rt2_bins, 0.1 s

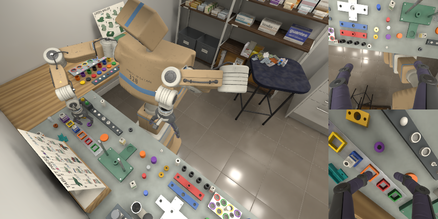R 366 -313 105, 0 -1 -100, -57 82 0, 45, tips 0 -31 146, 0 30 146. L 288 243 395, 0 0 -100, 0 -100 0, 126, tips 0 75 146, 0 -74 147. Base. Camera 652 414 1081, -54 -26 -80, -48 87 4

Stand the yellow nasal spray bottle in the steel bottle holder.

0 125 149 128 128 130 150 165 128 128 128 128 128 128 128 128 128 128 128 128 0 128 128 128 128 128 128 128 128 128
